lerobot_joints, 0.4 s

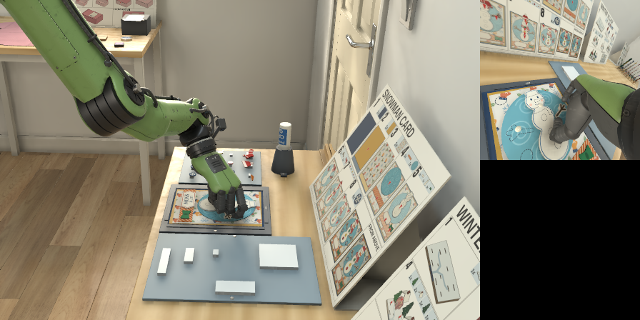R joints -1 31 68 -92 129, 279 -506 7, 0 -5 -100, -70 -71 4, 24, tips 16 20 106, 17 74 108, 7 44 70, -10 41 62. Torso joints 854. Base. Camera -720 -666 645, 89 12 -45, 14 -99 2
{"j1.pos": -1.4, "j2.pos": 30.8, "j3.pos": 68.0, "j4.pos": -91.8, "j5.pos": 128.6, "grip.pos": 25, "thumb_x.pos": 16.3, "thumb_y.pos": 20.0, "thumb_z.pos": 106.3, "index_x.pos": 16.8, "index_y.pos": 73.8, "index_z.pos": 107.9, "middle_x.pos": 6.5, "middle_y.pos": 43.8, "middle_z.pos": 70.4, "ring_x.pos": -9.9, "ring_y.pos": 40.7, "ring_z.pos": 62.3, "t1.pos": 854.3, "forward.pos": 0.0, "left.pos": 0.0, "turn_left.pos": 0.0}

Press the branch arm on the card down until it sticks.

{"j1.pos": -3.1, "j2.pos": 31.2, "j3.pos": 71.6, "j4.pos": -92.6, "j5.pos": 129.1, "grip.pos": 25, "thumb_x.pos": 15.9, "thumb_y.pos": 19.2, "thumb_z.pos": 106.3, "index_x.pos": 16.8, "index_y.pos": 74.0, "index_z.pos": 107.9, "middle_x.pos": 6.5, "middle_y.pos": 43.3, "middle_z.pos": 74.0, "ring_x.pos": -9.9, "ring_y.pos": 40.3, "ring_z.pos": 65.4, "t1.pos": 854.3, "forward.pos": -0.2, "left.pos": 0.0, "turn_left.pos": 0.0}
